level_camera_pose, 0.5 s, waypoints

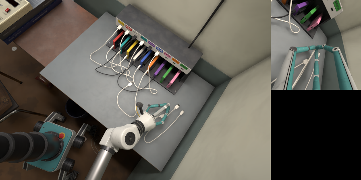R 219 779 175, 71 46 53, 70 -43 -57, 1, tips 0 -8 199, 4 1 198, -6 6 199. Base. Camera 841, 8 95 31, 100 -8 0
R555695294571546553570457443001t500500500i500500500m500500500 B500500500

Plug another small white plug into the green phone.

R552695312569528567571453447000t500511496i489494495m512488494
